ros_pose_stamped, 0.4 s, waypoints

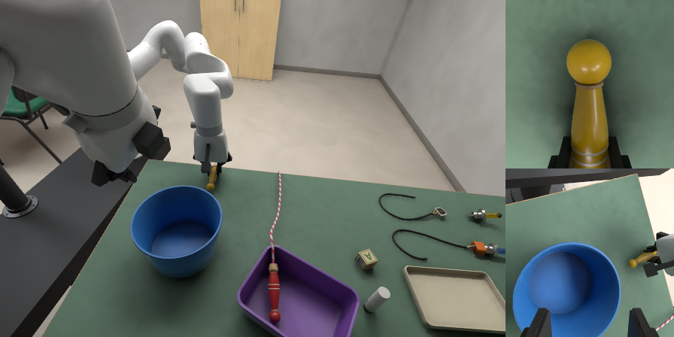R 419 -65 315, -20 37 -91, 20 92 33, 56. L 442 239 30, 4 -1 -100, -99 -16 -4, 23. Camera 660 -352 604, -11 73 -67, 98 20 7
right_pose: {position: {x: 0.4187, y: -0.0652, z: 0.3149}, orientation: {x: -0.082, y: -0.973, z: -0.180, w: 0.121}}
right_gripper: {position: 0.0560}
left_pose: {position: {x: 0.4417, y: 0.2388, z: 0.0297}, orientation: {x: -0.762, y: 0.648, z: -0.018, w: 0.011}}
left_gripper: {position: 0.0229}

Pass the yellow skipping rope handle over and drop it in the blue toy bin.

right_pose: {position: {x: 0.4238, y: -0.0604, z: 0.3165}, orientation: {x: -0.086, y: -0.968, z: -0.195, w: 0.130}}
left_pose: {position: {x: 0.4426, y: 0.2369, z: 0.0652}, orientation: {x: -0.753, y: 0.657, z: -0.030, w: 0.010}}
left_gripper: {position: 0.0002}
